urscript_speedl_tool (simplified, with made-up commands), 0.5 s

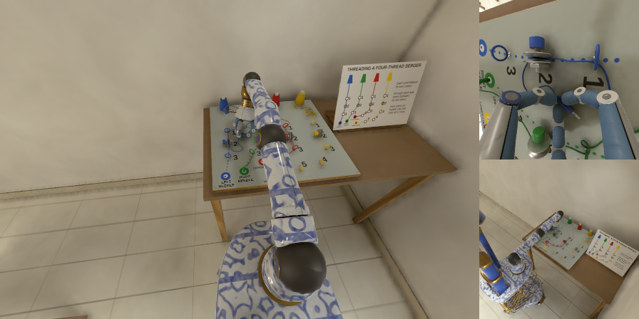R 5 591 614, -18 90 -39, 36 43 83, 10, tips 0 -13 131, 12 6 132, -11 6 132. Base. Head -6 51. Camera 1384, 0 78 62, 100 0 0

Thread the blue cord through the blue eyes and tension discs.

speedl(in_tool([0.000, 0.006, 0.013, 0.00, 0.00, 0.00]), a=5)
rq_move(241)
set_thumb([0.000, 0.000, 0.000])
set_index([0.000, 0.000, 0.000])
set_middle([0.000, 0.000, 0.000])
set_base([0.000, 0.000, 0.000])
set_head([0.00, 0.00])
